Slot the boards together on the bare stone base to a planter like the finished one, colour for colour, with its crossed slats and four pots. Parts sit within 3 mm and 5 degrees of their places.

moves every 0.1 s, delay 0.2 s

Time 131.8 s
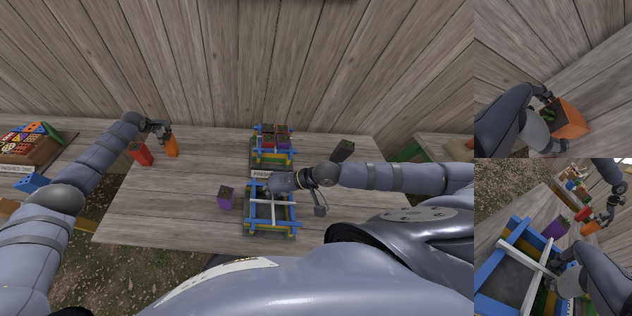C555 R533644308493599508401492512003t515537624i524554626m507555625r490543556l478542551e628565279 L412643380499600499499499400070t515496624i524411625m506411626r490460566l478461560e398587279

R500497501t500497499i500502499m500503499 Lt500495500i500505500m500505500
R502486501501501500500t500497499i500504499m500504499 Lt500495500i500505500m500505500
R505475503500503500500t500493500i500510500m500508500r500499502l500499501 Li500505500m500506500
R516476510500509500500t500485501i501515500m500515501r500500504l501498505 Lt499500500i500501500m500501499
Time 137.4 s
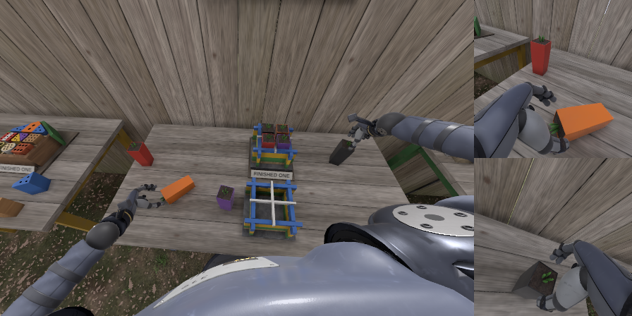C555 R629635368500600500543500590070t515505625i524589626m507589625r490540566l479539560e631551275 L416656311553573543563500423070t515496624i524411626m506411626r490460566l479461560e383601197

hold
L501501501499499500500
L503504503
L508510507
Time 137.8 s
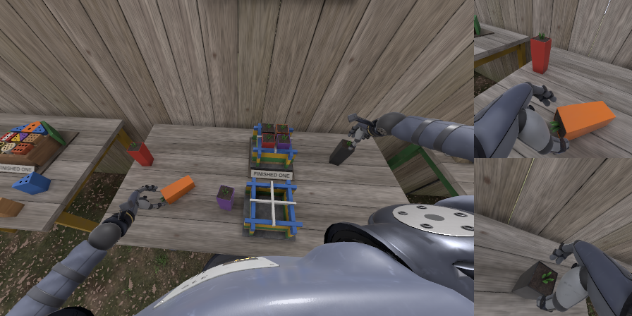C555 R629635369500600500543500590070t515505625i524589626m507589625r490540566l479539560e631551275 L416657311552573543563500423070t515496624i524411626m506411626r490460566l479461560e384602197

L512517510
L514519511
L513517509
L507510506
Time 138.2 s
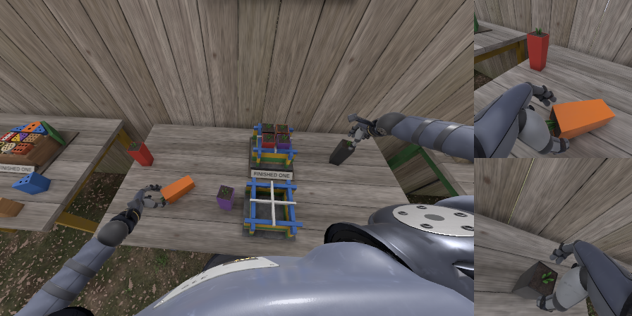C555 R629635369500600500543500590070t515505625i524589626m507589625r490540566l479539560e631551275 L419662314552574543564500423070t515496624i524411626m506411626r490460566l479461560e387607200

L502503502
hold
hold
L500501500t500495500i499503500m500505500
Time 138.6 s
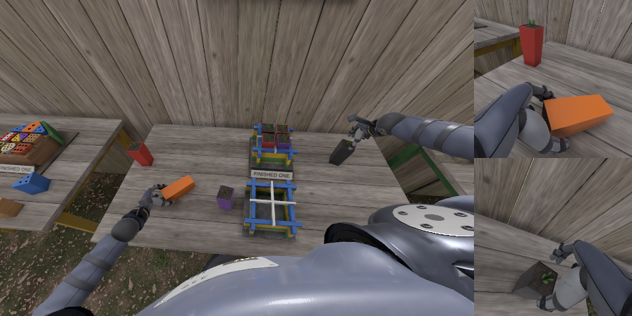C555 R629635368500600500543500590070t515505625i524589626m507589625r490540566l479539560e631551275 L423667317552574543564500423070t515496624i524411626m506411626r490460566l479461560e391612202

L501501500
L501501500t500495500m500505500
Lt500496500i500503500m500505500
Lt500496500i500503500m500505500
Lt500496500i500503500m500505500
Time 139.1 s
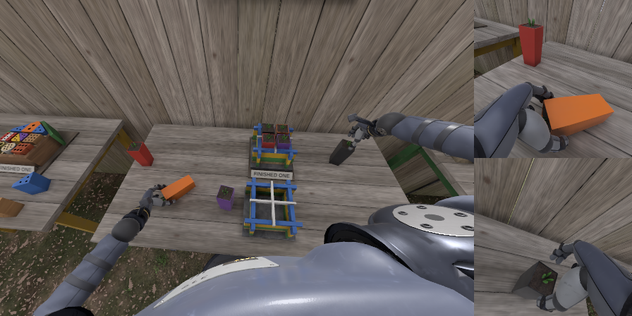C555 R629635368500600500543500590070t515505625i524589626m507589625r490540566l479539560e631551275 L423667317552574543564500423061t515491624i523414626m506415626r490460566l479461560e392612202

Lt500496500i500504500m500500499
Lt500501500
Li500504500m500499500
Lt500497500i500501500m500502500
L500500500501500500500t500490499i500504499m500505499r500500498l500499498
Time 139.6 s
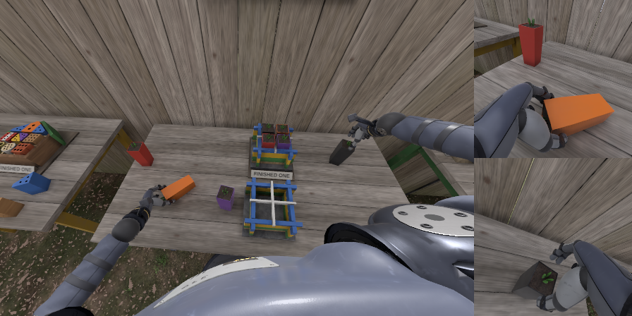C555 R629635368500600500543500590070t515505625i524589626m507589625r490540566l479539560e631551275 L423667317552574543564500423055t515488625i523419626m506418625r490460566l479461560e392612202

Lt501483498i500507499m500508499r500500497l501500497
Lt501483498i500509499m500508499r500500497l501500497
L499499500t501482498i499510499m500510499r500500497l501500497
L500497500m500510498r500500497
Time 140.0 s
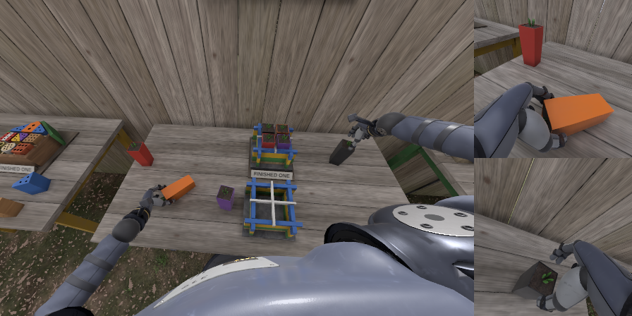C555 R629635368500600500543500590070t515505625i524589626m507589625r490540566l479539560e631551275 L423667317552573544564500423052t515486624i524420625m506420625r490460564l479461558e392612202

L500494500r500500497l500500498
L500489500t501482497m500509498r500500497l500500498
L500483500
L499475500499500500500r500499497l500499498
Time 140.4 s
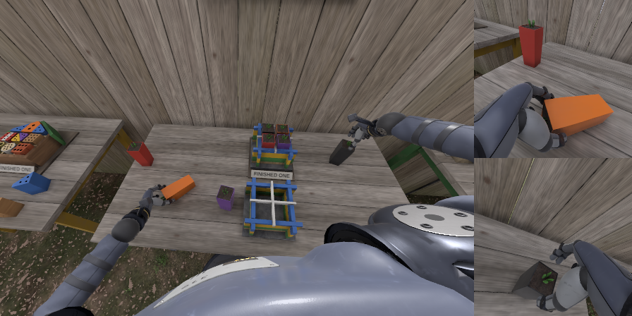C555 R629635368500600500543500590070t515505625i524589626m507589625r490540566l479539560e631551275 L423666317552573544564500423051t515487625i523420625m506421625r490460561l479461555e392612202

L499470500498502502500
L498470501495505507500e475478515
L497474502490509513500t503481497r499499499l500499499
L496478502487512519500
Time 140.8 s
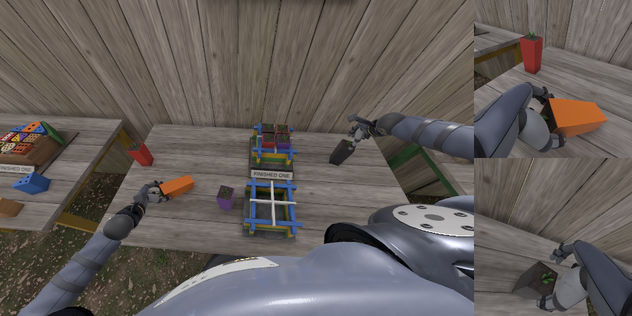C555 R629635368500600500543500590070t515505625i524589626m507589625r490540566l479539560e631551275 L423656317551575542563500423051t514487624i523421626m506421625r490459557l479460552e387608202

L496481501486513523500
L497481501486514524500r500499499l500499499
L497482501487515525500
L497483501489515526500
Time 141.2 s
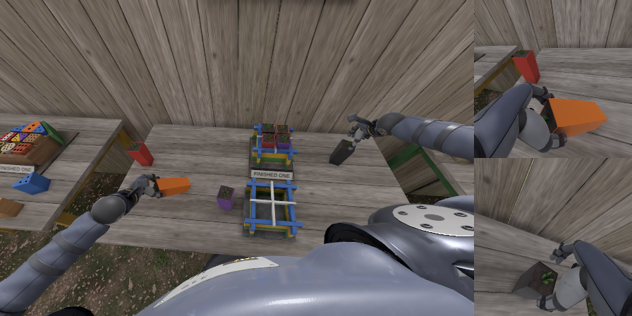C555 R629635368500600500543500590070t515505625i524589626m507589625r490540566l479539560e631551275 L421647316533592520550501413051t515487624i523421626m506421625r490458557l478459552e377599215

L498483500490514527500
L497484500492514527500
L498484500494514527500
L498485499495514528500
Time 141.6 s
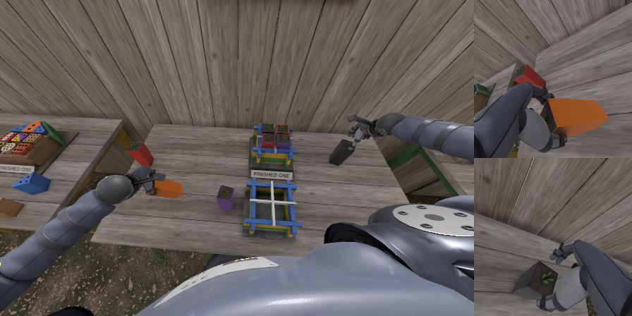C555 R629635368500600500543500590070t515505625i524589626m507589625r490540566l479539560e631551275 L418640316496600499530500404051t516487624i523421625m506421625r490458556l478458551e376597229

L497486498496514528500
L497487498498514527500e501495516
L497490498499512525500t500482497i500509499r500499500e500495512
L498502498500509518500
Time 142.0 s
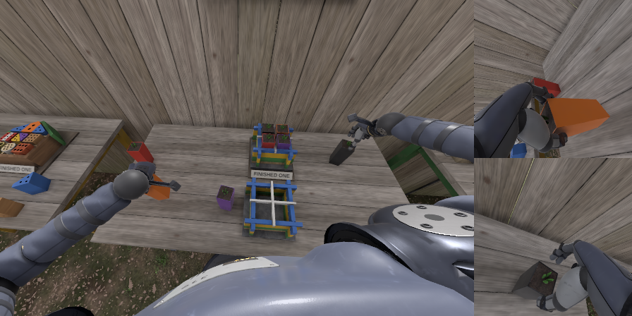C555 R629635368500600500543500590070t515505625i524589626m507589625r490540566l479539560e631551275 L415633315454589497508500400051t516487624i523421625m506421625r490458556l478458551e378597240

L500515499501506511500
L500524499500503506500
L500524499
L500515499
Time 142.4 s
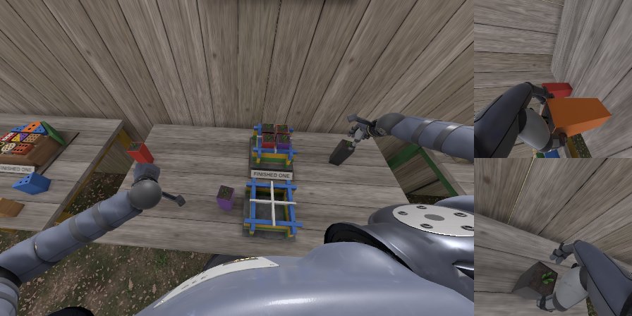C555 R629635368500600500543500590070t515505625i524589626m507589625r490540566l479539560e631551275 L413634315431572505493500400051t516487624i524421626m507421625r490457556l478458551e379597242

L500505500
hold
hold
L498500500500501493500
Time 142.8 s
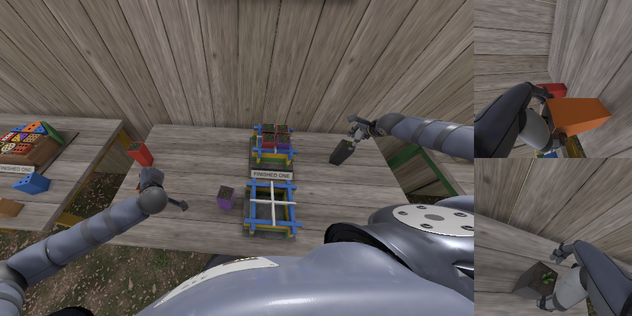C555 R629635368500600500543500590070t515505625i524589626m507589625r490540566l479539560e631551275 L413640315430571505493500400051t516487624i524421626m507421625r490457556l478458551e380599241

L497502500500502487500
L497506499500502490500
L499509499
L500508500
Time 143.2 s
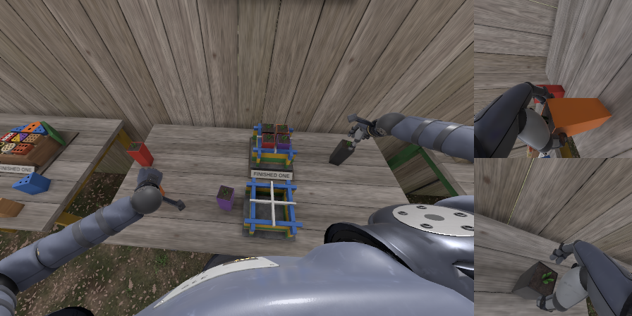C555 R629635368500600500543500590070t515505625i524589626m507589625r490540566l479539560e631551275 L413641315437577506491500400051t516487624i524421626m507421625r490457556l478458551e378597238

L501506500
L501503500
L500502500
hold
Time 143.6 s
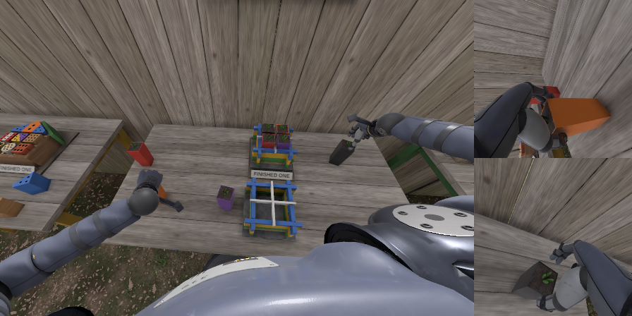C555 R629635368500600500543500590070t515505625i524589626m507589625r490540566l479539560e631551275 L413645315439579506490501400051t516487624i524421626m507421625r490457556l478458551e378597236

hold
hold
Lt501486498i499506499m500507498
L500499500t501495500i500502500m500502500
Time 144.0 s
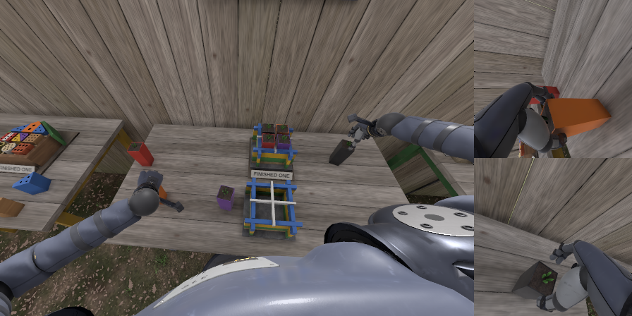C555 R629635369500600500543500590070t515505625i524589626m507589625r490540566l479539560e631551275 L413646315439579507490501400051t514487624i524421625m507421625r490457556l478458551e378598236

Lt500501500i500499500m500499500
Lt500502500i500498500m500498500
L500499500t500503500i500497500m500497500
L500498500t500504500i500496500m500496500
Lt500507500i500492500m500492500r500502503l500502504
L501499500t500505500l500501503
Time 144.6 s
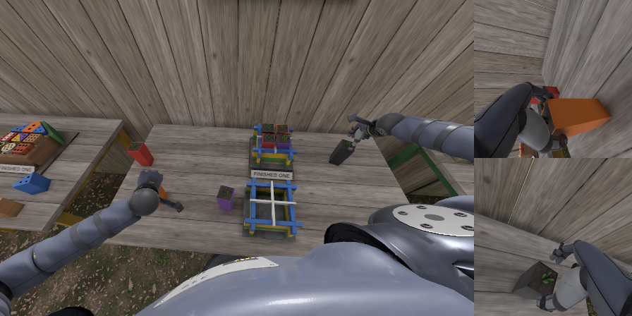C555 R629635368500600500543500590070t515505625i524589626m507589625r490540566l479539560e631551275 L413645315439579507490501400056t515490624i524419625m507418625r490457556l478458551e378597236

L504496500r500502507l501502506
L507491499r500500504
L511485498r500500503l500500503e502499509
L513483498r500500502l500500502
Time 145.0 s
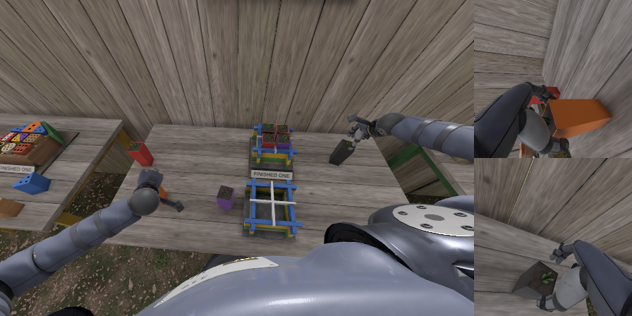C555 R629635368500600500543500590070t515505625i524589626m507589625r490540566l479539560e631551275 L413644315439579507490501400070t515496624i524411625m507411625r490459560l478460555e378598237

L509489499r500500502
Lr500500502
Lr500500502l501500501
L499500500
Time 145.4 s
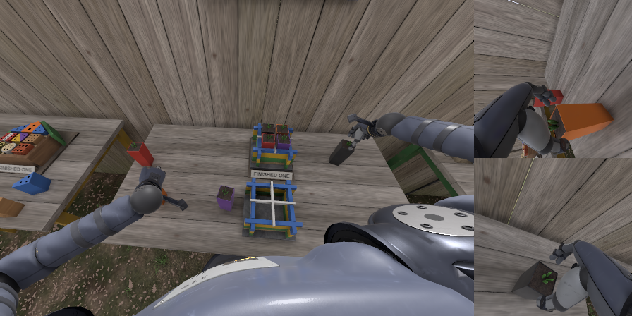C555 R629635368500600500543500590070t515505625i524589626m507589625r490540566l479539560e631551275 L418638315440579507490501400070t515496624i524411625m507411625r490459564l478461558e379598240

L499499500500500499500r500501501
L497495501499500493500
L494490501499500486500
L489485500498500479500
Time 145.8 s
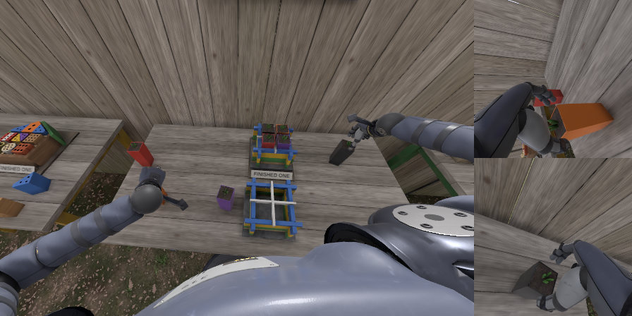C555 R629635368500600500543500590070t515505625i524589626m507589625r490540566l479539560e631551275 L418638315440580507490501400070t515496624i524411625m507411625r490459566l479461559e379598240

L487482499497500473500
L487480500497500471500
L488483500497500473500
L491494500498500479500
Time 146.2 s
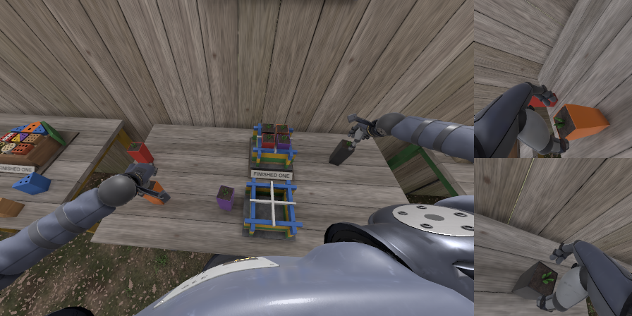C555 R629635368500600500543500590070t515505625i524589626m507589625r490540566l479539560e631551275 L415633315466594504490500400070t515496624i524411625m507411625r490460566l479461559e371588232

L494507501499499486500
L496518500499500492500
L498522500
L500515500
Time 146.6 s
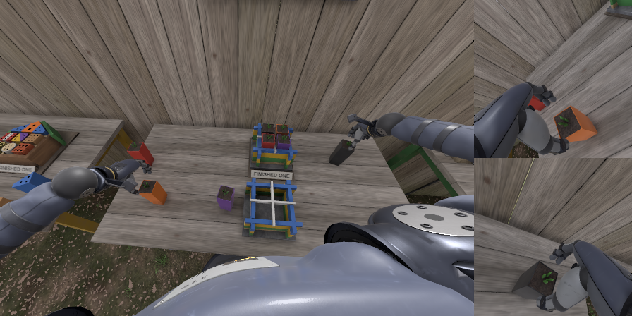C555 R629635369500600500543500590070t515505625i524589626m507589625r490540566l479539560e631551275 L412630315497600501491500400070t515496624i524411625m507411625r490460566l479461559e366579223

L500505500
hold
L500500499
hold
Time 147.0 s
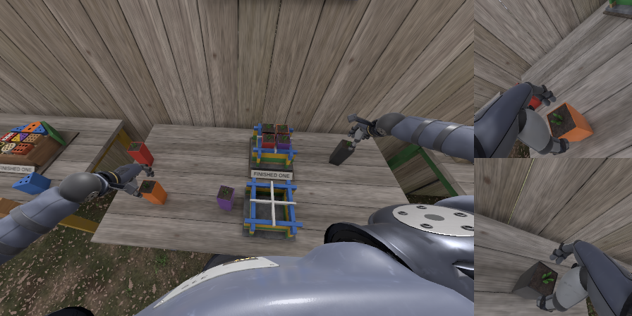C555 R629635368500600500543500590070t515505625i524589626m507589625r490540566l479539560e631551275 L412637315500600500490500400070t515496624i524411625m507411625r490460566l479461559e367580222

hold
R500510499t500503500i500496500m500495501 L500508500500499500500t500495500i500505500m500505500
R501519499 L500516500
R501521499i500496500m500495500 L501517500t500495500i500505500m500505500
R500516500t500503500i500496500m500495500 L500513501t500496500i500505500m500505500
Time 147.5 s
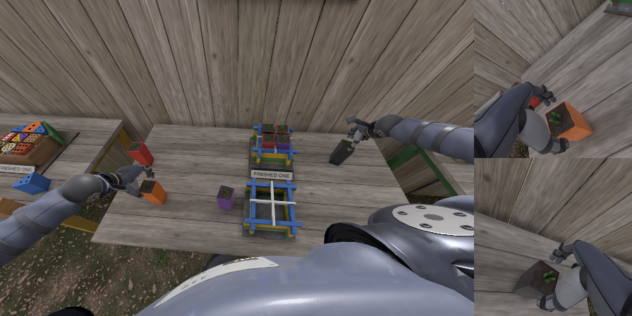C555 R629638368500600500543500590066t515506625i524587626m507587626r490540566l479539560e631552275 L412639315500600500491500400065t515494624i524413625m507413625r490460566l479461559e367581222

R499509499i500495500m500495500 L500508500t500496500i500505500m500505500
Rt500503500i500495500m500495500 Lt500496500i500505500m500505500
Rt500503500i500495500m500499500 Lt500496500i500505500m500505500
R500500500t500504500i500495500 Lt500498500i500501500m500501500
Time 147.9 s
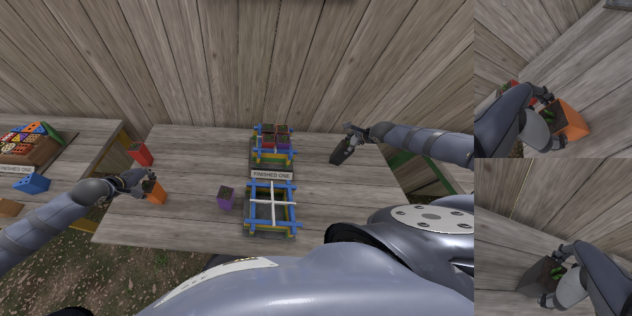C555 R629644368500600500543500590057t515509625i524581626m507581626r490540566l479539560e630555277 L412644315500600500491500400055t515489624i524419625m507419625r490460566l479461559e368583222

Rt500499500i500499500 Lt501490499i499503499m500503499r500499498l500500499
Rt500505499i500497499m500496499r500500499 L500500500t501483498i499506499m499506498r500500497l500500497
Rt500512499i499494499m499492498r500500497l500500498 Lt501482498i499508499m499508498r500500497
Rt501518498i499492499m499491498l501500497 Lt501482498i499510499m500510498r500500497l501500497
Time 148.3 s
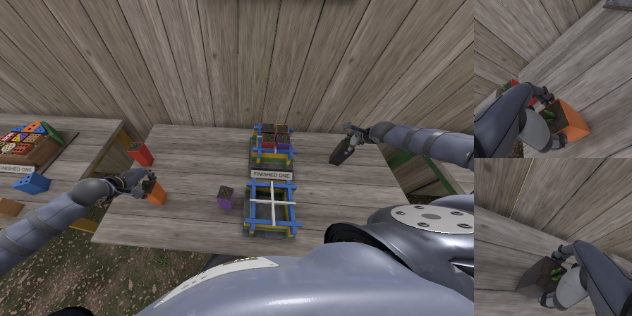C555 R629644368500600500543500590054t515510625i524579625m507580625r490540566l479539560e630555277 L412644315500600500491500400052t515487624i523420625m506420625r490460564l479461558e368583222

Ri499492499r500500497 Lr500500497
R500497499t501518498i500490499m500490498r500500497l501501497 L500497500r500500497l501499498
R499486499r500500497 L501486500500501500500t500482497r500500497l500500498
R497475498500497500500r500500497l500500498 L506474500500502500500
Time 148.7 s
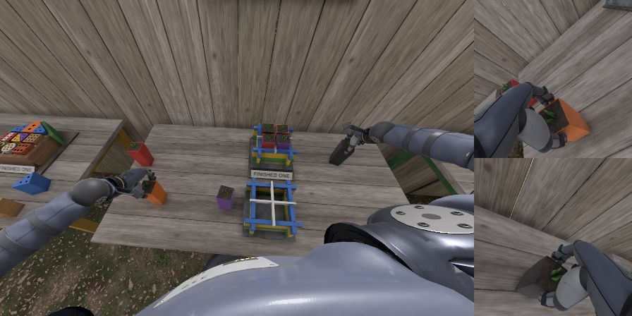C555 R629644368500600500543500590051t515512624i523578625m506578625r490540563l479539557e630555277 L412644315500600500491500400051t515487624i523421625m507421625r490460561l479461555e368583222

R492473493500490500500r500500497l500500498 L520467498500507500500i500509499r500499497l500500498
R486478487500482500500 L535464497500512500500
R480484483500475500500i499491499r500501498l500501498 L546465498500515500500e502502524
R477489481500470501500 L550468498500517500500r499499499l500499499
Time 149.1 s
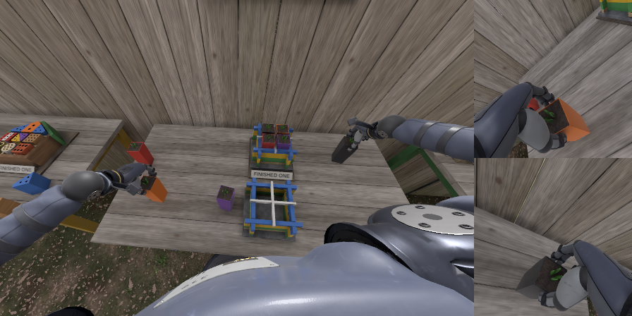C555 R627635366500600500533500594051t515512625i524577625m506578625r490540559l479539554e631550274 L418633314500600500484500401051t515487624i524421625m507421625r491459558l479460553e367581224

R476491481500470501500 L549470498500517499500
R477491483500471500500r499501499l500501499 L547471497500516499500
R478491482500472500500 L545472497499516500500m499509498r500499499l500499499
R478491482500472501500e502499488 L545473497499516500500
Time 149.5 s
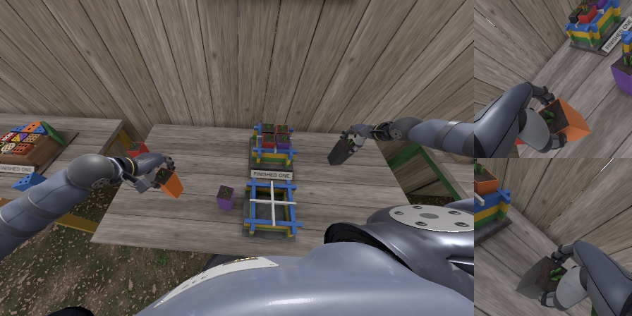C555 R617630358500600500491500600051t515512625i524577625m506578625r490541558l479540552e632541267 L439619314500600500460500408051t515487624i524421625m507421625r490458557l479459552e369583236

R477491482500471501500m500491498r500501499l500501499e503505487 L547472498500516500500
R475491481500470501500 L550470498500517499500
R475490480500469500500 L552470497500518499500
R475491480499469500500 L554472497500519500500
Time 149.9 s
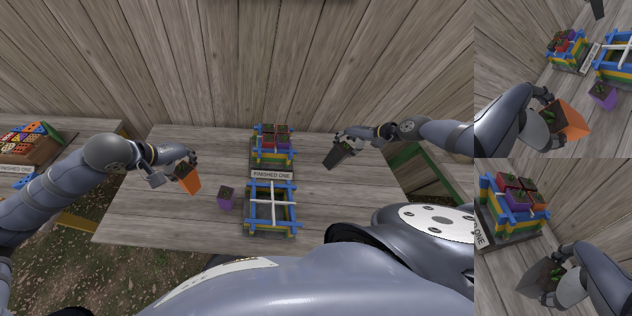C555 R607626350500600500450500586051t515512625i524577625m507578625r490542556l478542551e633540262 L460607313500600500439500421051t514487624i524421625m506421625r490458556l478458551e377585255

R478492482499473501500 L556479497500519500500
R484494487499480501500 L558491497500520499500
R491496492500487500500 L560499497500521499500
R496497496500494500500 L560501497500521500500
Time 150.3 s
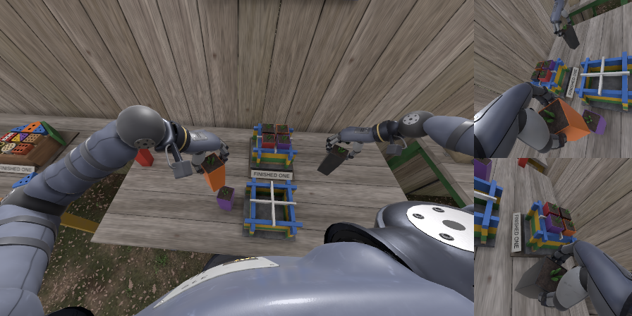C555 R597623342500600500419500558051t515512625i524577625m507578625r490542556l478542551e634541261 L484597311500600500418500442051t514487624i524421625m506421625r490458556l478458551e392583276

L560502496500520500500
L560502496501520499500
L560503496501521499500
L560502497500521499500e549483519
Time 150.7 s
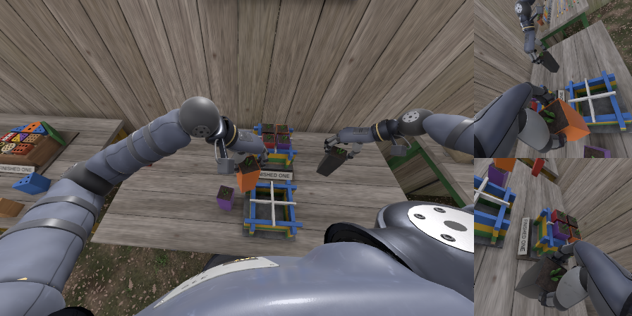C555 R596622341500600500414500551051t515512625i524577625m507578625r490542556l478542551e634542261 L511598310499600499404499471051t514487624i524421625m506421625r490458556l478458551e414582291

L555504497500519499500e540470518
L543509498500514499500e529472512
L528515499500509499500e520479507
L513521499500505499500t502482497i499509499r500499500e506489503
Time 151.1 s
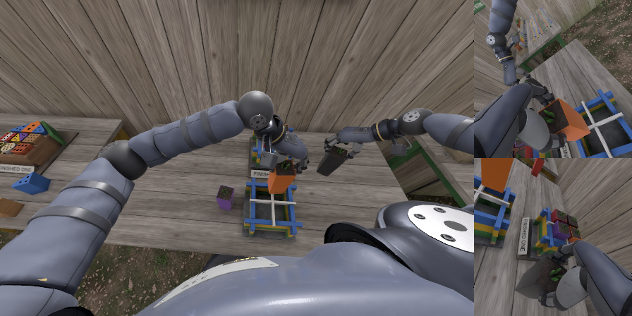C555 R595622341500600500414500551051t515512625i524577625m507578625r490542556l478542551e633542261 L536599309499600500400499501051t514487624i524421625m506421625r490458556l478458551e435574299

L503519500e499496501
L498509501e496500500
L498501501e497500500
hold
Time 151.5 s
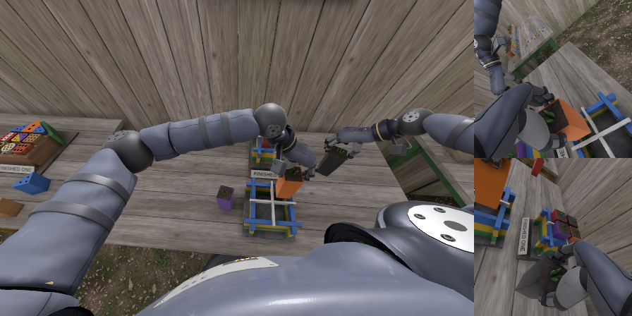C555 R596622341500600500414500551051t515512625i524577625m507578625r490542556l478542551e634542261 L542607308499600500400499508051t515487624i524421625m506421625r490457556l478458551e441569301

hold
hold
L499503498501501499500e498499500
L499507498e497498500
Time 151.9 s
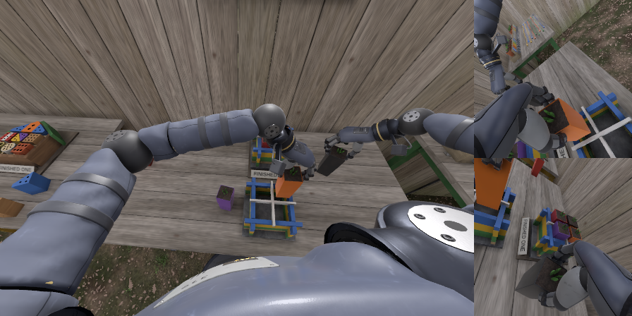C555 R595622341500600500414500551051t515512625i524577625m507578625r490542556l478542551e633542261 L542607309500600500400500507051t515487624i524421625m506421625r490457556l478458551e440568301

L499516499e498504499
L500525499e499512497
L500531499e501516496
L500533500
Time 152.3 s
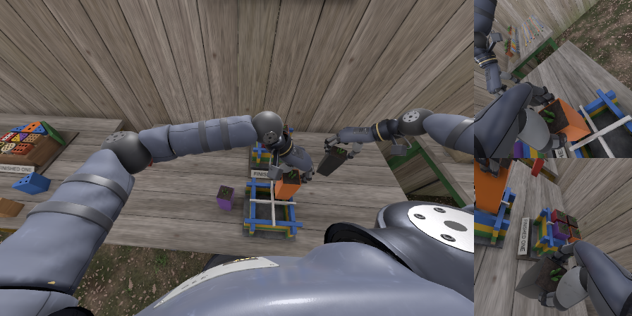C555 R596622341500600500414500551051t515512625i524577625m507578625r490542556l478542551e634542261 L542613308500600501400500508051t515487624i524421625m506421625r490457556l478458551e439569301

L499534500
L499531499
L499526500
L500520500e502515494
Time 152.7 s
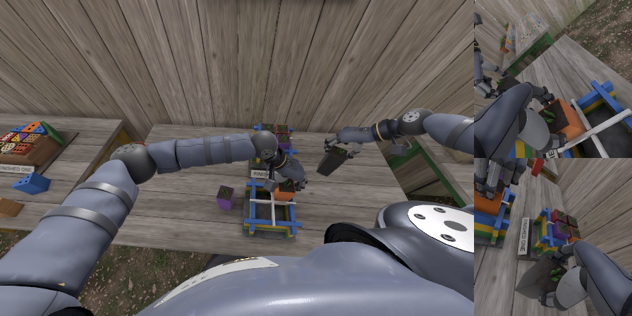C555 R595622341500600500414500551051t515512625i524577625m507578625r490542556l478542551e633542261 L542628308500600500400500508051t515487624i524421625m506421625r490457556l478458551e440577299

L500513499e501512495
L500508499
L499506500
L499504500
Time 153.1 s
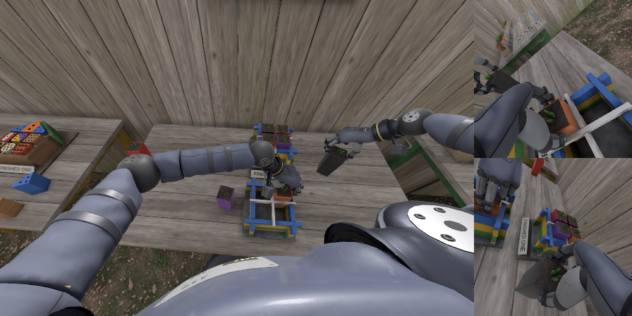C555 R596622341500600500414500551051t515512625i524577625m507578625r490542556l478542551e633542261 L542636308501600500400501508051t515487624i524421625m506421625r490457556l478458551e440583296

hold
Lt500482498m500509498
hold
hold
R488495501500493500500 Lt500491499i500505500m500505499
